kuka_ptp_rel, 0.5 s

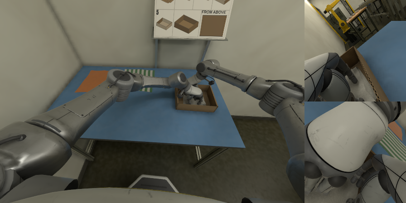R joints 64 44 -67 74 94 -62 -57, 728 -216 826, 11 -22 -97, 0 98 -22, 34, tips 15 26 134, 25 76 135, 6 76 135, -11 76 131. L joints 77 7 -97 45 -36 32 107, 632 -235 826, 4 -17 -98, 0 99 -17, 21, tips 14 -24 134, 16 -76 136, 7 -47 80, -11 -43 71. Torso joints 720. Base. Head 5 50. Camera 133 5 1415, 64 6 -77, 9 -100 0

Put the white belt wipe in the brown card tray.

R: PTP_REL {A1 1.26, A2 -0.46, A3 -1.30, A4 -0.55, A5 0.91, A6 0.51, A7 0.29}
R: GRIP(35.7)
L: PTP_REL {A1 0.18, A2 1.79, A3 0.09, A4 1.99, A5 -0.30, A6 -0.15, A7 0.25}
L: GRIP(27.2)
